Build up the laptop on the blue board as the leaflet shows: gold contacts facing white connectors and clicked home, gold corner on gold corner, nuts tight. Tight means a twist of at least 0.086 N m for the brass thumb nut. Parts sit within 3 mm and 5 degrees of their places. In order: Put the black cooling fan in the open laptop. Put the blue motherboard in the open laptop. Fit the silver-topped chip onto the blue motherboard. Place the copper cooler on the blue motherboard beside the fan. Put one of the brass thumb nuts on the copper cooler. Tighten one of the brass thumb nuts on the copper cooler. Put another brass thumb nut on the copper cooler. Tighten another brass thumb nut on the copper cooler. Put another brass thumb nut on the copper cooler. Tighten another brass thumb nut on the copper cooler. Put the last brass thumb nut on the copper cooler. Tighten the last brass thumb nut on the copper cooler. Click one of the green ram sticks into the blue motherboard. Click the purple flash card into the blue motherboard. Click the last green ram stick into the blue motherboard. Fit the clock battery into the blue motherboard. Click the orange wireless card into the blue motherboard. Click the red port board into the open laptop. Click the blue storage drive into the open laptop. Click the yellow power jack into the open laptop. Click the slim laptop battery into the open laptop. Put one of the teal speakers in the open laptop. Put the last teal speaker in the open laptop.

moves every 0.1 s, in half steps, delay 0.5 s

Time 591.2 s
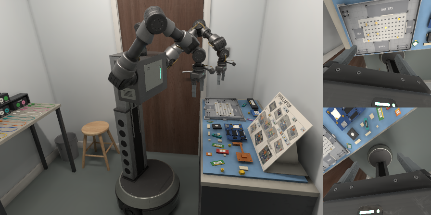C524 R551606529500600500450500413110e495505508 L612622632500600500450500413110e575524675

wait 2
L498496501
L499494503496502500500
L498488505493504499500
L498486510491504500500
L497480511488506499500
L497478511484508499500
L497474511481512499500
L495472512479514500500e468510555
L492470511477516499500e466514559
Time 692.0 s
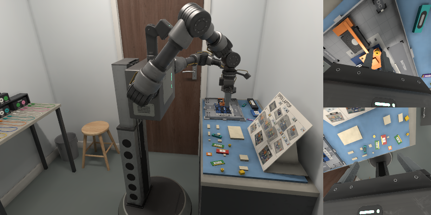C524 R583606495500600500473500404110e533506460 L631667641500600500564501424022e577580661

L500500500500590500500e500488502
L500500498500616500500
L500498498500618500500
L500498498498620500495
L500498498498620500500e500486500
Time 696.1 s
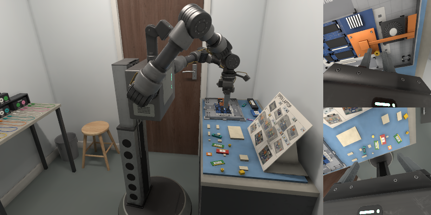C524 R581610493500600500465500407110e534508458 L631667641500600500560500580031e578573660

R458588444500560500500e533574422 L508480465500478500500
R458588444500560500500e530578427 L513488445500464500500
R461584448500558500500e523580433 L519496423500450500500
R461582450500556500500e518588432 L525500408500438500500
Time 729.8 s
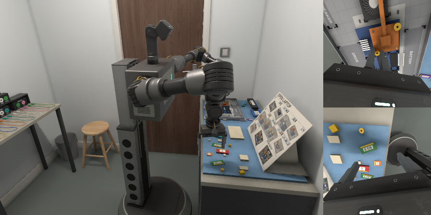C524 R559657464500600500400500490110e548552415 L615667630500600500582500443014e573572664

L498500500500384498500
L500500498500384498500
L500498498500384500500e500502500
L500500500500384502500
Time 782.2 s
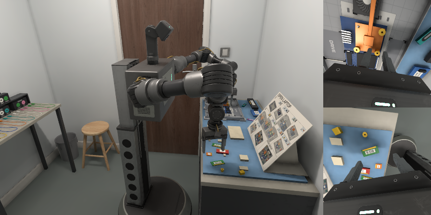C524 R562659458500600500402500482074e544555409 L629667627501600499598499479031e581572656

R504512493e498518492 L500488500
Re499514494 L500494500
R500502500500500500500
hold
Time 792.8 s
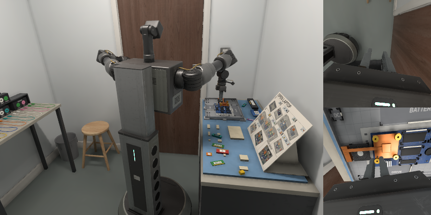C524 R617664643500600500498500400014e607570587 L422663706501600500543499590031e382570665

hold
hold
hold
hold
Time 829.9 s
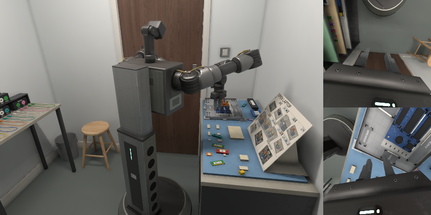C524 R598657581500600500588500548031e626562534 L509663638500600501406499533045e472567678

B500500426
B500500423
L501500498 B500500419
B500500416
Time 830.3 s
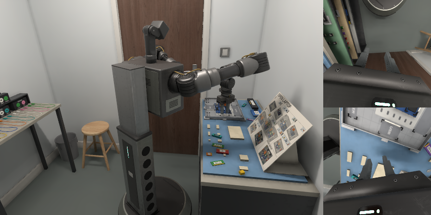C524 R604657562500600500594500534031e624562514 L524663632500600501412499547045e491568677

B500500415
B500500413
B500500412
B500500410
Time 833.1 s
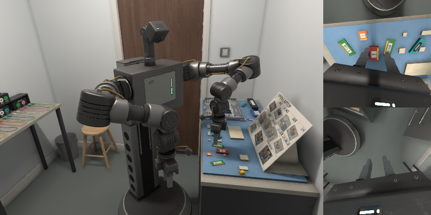C524 R499657407500600500532500405031e447562388 L570663485501600500549499587045e616567514

R503498500 B500500488
L502500501 B500500494
hold
hold
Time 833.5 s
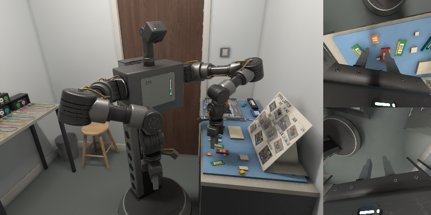C524 R488657406500600500524500403031e436562391 L566663478501600500556499583045e614567504

hold
R499500502
hold
hold
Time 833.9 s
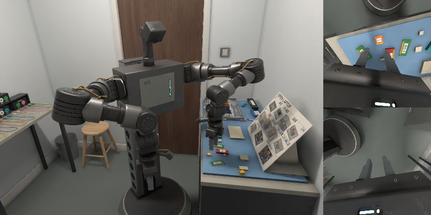C524 R485657405500600500521500402031e431562393 L564663475501600500559499581045e613567499

L500500500500498500500
L502500494500490500500
L502502487500480500500
L504502478500464500500
L505504469500450500500
L506504460500438500500
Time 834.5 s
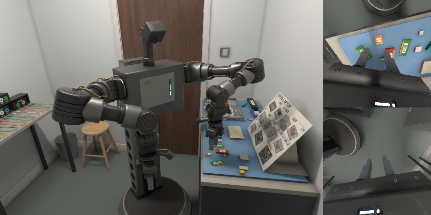C524 R485657406500600500521500402031e431562393 L564663475501600500558499581045e613567499

L507506456499432502500
L508506459499434502500
L508506464500440500500
L505508472498454499500e491504489
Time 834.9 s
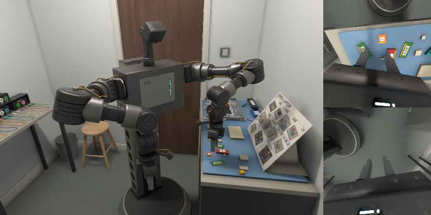C524 R485657406500600500521500402031e431562392 L565663471501600500539499592045e612568498

L504510481498468499500
L501512491500484500500
L500510497
L500506500
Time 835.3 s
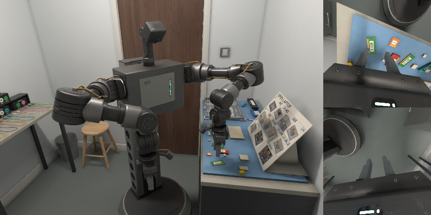C524 R485657406500600500521500402031e431562392 L566664464500600500500500600045e612570497

hold
hold
hold
hold
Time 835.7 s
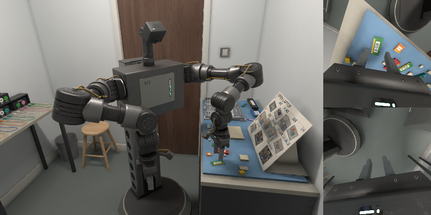C524 R485657406500600500521500402031e431562393 L567667461500600501480499598045e610572495

L500514500
L500528500
L500540500498502499500
L501540498
L500532500
L500520500
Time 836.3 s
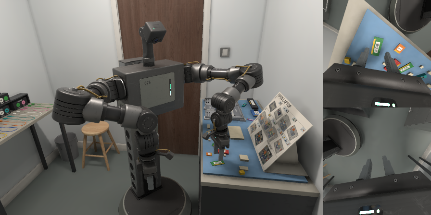C524 R485657406500600500521500402031e431562393 L567668460500600500480500598045e610573495

L500510500
L500506500
hold
hold
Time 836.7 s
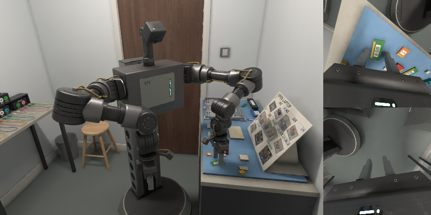C524 R485657406500600500521500402031e431562393 L567675460500600500481500598045e610579494

hold
hold
hold
L500500500500500500480
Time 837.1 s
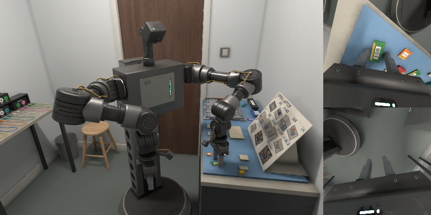C524 R485657406500600500521500402031e431562393 L567677460500600500481500598045e610580493

hold
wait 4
L500500500500500500495
hold
hold
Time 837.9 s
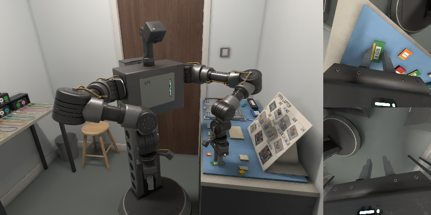C524 R485657406500600500521500402031e431562393 L567677460500600500481500598029e610580493

L500496500
L500490500
L502476501
L502462504
L509448511500498500500
L519444526500496500500
L537454548500490500500e536458553
L554470568502486501500
L563486580502482501500
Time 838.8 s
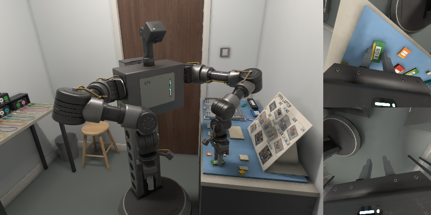C524 R485657406500600500521500402031e431562393 L567673460500600499481501598029e610577494

L562496579500484500500
L549500565501486498500
L536500546501490498500
L521500525
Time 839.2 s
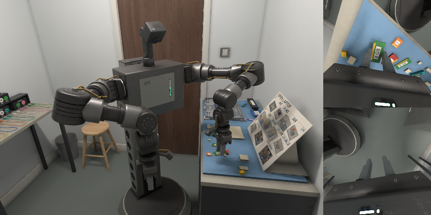C524 R485657406500600500521500402031e431562393 L572664467501600499477501597029e614571500

L512500514500498500500
L505500506
hold
hold
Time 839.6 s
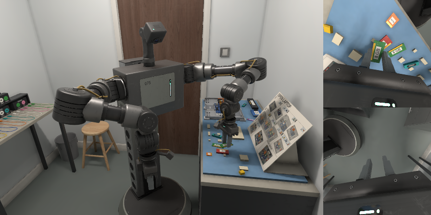C524 R485657406500600500521500402031e431562393 L584663482501600500466501594029e625570519

hold
hold
hold
B500500503
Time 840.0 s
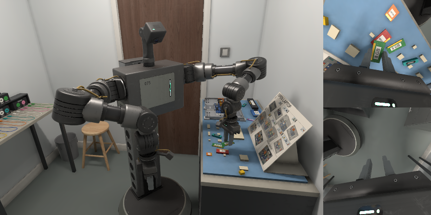C524 R485657406500600500521500402031e431562393 L586663484501600500465501594029e627570521

B500500511
B500500524
L500500503 B500500537
R504498501 L502500504 B500500549
L502500504500498500500 B500500559
R503500503 L503500503 B500500568
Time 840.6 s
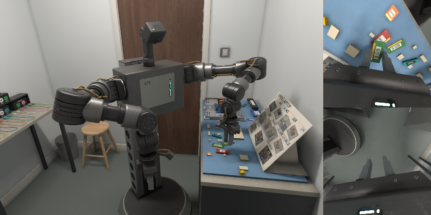C524 R485657406500600500522500402031e433562392 L586663484501600500465501594029e627570523

R501500501 B500500574
B500500578
B500500581
B500500581
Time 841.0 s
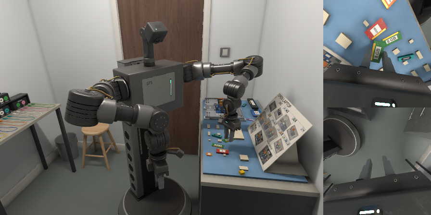C524 R500657407500600500533500406031e452562388 L591663497501600500454501589029e627570543

B500500579
B500500575
B500500568
B500500561
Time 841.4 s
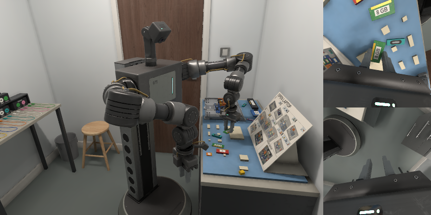C524 R524657414500600500550500413031e476562386 L597663519501600500438500578029e624570567

B500500551
R497500499 B500500540
L499498498 B500500527
L499498496 B500500514
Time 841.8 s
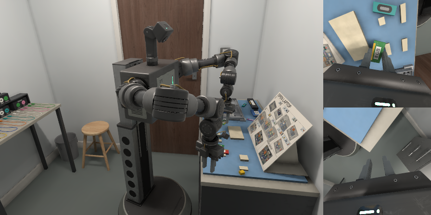C524 R553657430500600500570500428031e517562392 L597663550501600500420500560029e610570607

R497500497
L499500496
hold
hold
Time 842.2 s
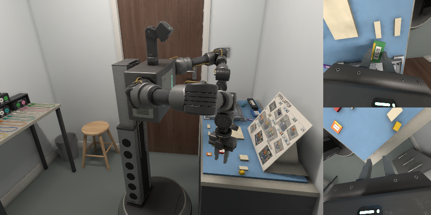C524 R565657441500600500578500438031e532562397 L594663566501600500413501550029e602570620

hold
L510500514500498500500e495490512
L520500530500494500500e488480526
L533500552500490500500e479484548
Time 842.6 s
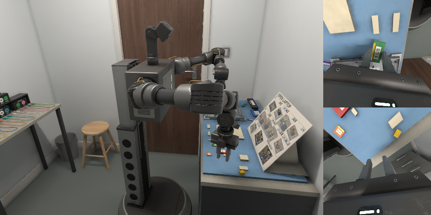C524 R567657443500600500580500440031e535562398 L593663568501600500412500548029e600570623

L544502570500486500500e472496564
L556504585500484500500
L562504594500482500500
L563504598500480500500
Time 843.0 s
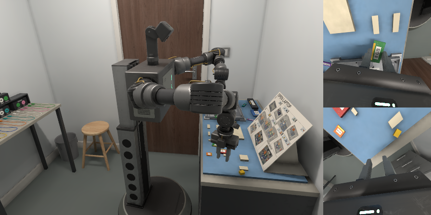C524 R567657443500600500580500440031e535562398 L594663569501600500412500547029e599568625

L564502595500480500500
L564502594501480498500e467504551
L561502590501482498500e473502540
L554504579501484498500e480502528
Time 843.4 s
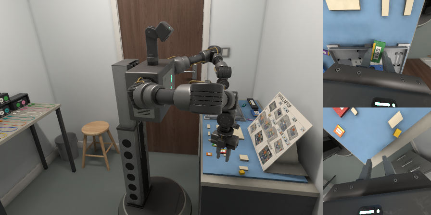C524 R567657443500600500580500440031e535562398 L604664583500600500408500538029e592569639

L542506564500488500500e486512520
L527510543500492500500e493518512
L516516523e498516507
L506516509
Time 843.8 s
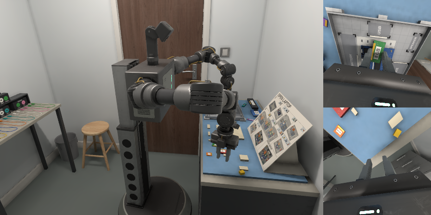C524 R567657443500600500580500440031e535562398 L616664602500600500403500525029e586570650

L502514501
hold
L500502498500498500500
hold
